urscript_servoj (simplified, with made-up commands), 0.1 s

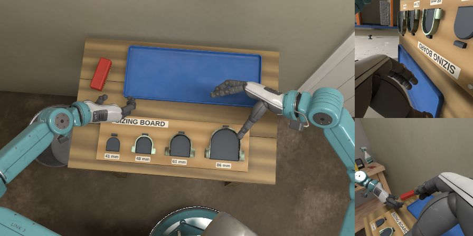R joints 58 30 -36 110 90 -67 40, 449 -6 262, -45 68 -57, 81 58 5, 96, tips 15 -12 123, 21 106 124, 4 106 125. L joints 91 77 -106 107 130 -24 -117, 508 300 74, 66 -7 -74, 11 99 1, 56, tips 15 -11 125, 21 -82 125, 4 -83 125. Torso joints 264. Base. Camera 213 87 1221, 22 3 -98, 9 -100 -1
right: servoj([1.0187, 0.5255, -0.6203, 1.9159, 1.5641, -1.1751, 0.6940])
right: rq_move(0)
right: set_thumb([0.015, -0.012, 0.123])
right: set_index([0.021, 0.106, 0.124])
right: set_middle([0.004, 0.106, 0.125])
left: servoj([1.5924, 1.3478, -1.8542, 1.8709, 2.2612, -0.4228, -2.0382])
left: rq_move(105)
left: set_thumb([0.015, -0.011, 0.125])
left: set_index([0.021, -0.082, 0.125])
left: set_middle([0.004, -0.083, 0.125])
set_torso([0.264])
set_base([0.000, 0.000, 0.0000])

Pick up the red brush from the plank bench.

right: servoj([1.0188, 0.5252, -0.6205, 1.9151, 1.5645, -1.1752, 0.6932])
left: servoj([1.4882, 1.2622, -1.7104, 1.5979, 2.4916, -0.6085, -2.3317])
left: rq_move(120)
left: set_thumb([0.015, -0.015, 0.125])
left: set_index([0.021, -0.081, 0.125])
left: set_middle([0.004, -0.082, 0.125])
set_base([0.000, 0.000, -0.0001])
